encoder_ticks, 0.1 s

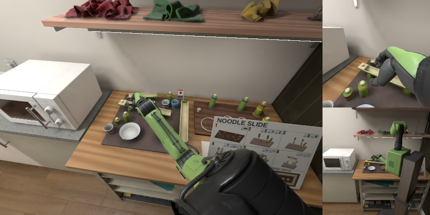R joints 19 17 96 -55 58, 659 -287 153, 56 24 -79, 67 -70 26, 47, tips 15 16 124, 23 78 125, 7 78 125, -10 40 66. Torso joints 765. Base. Head -40 45. Camera 112 -52 693, 54 -46 -70, -64 -77 0
2265,2244,3136,1417,2703,47,15,16,124,23,78,125,7,78,125,-10,40,66,765,0,0,2048,1594,2558

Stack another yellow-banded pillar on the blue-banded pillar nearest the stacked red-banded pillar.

2272,2231,3123,1432,2683,48,15,16,124,23,78,125,7,78,125,-10,40,66,765,0,0,2048,1594,2557
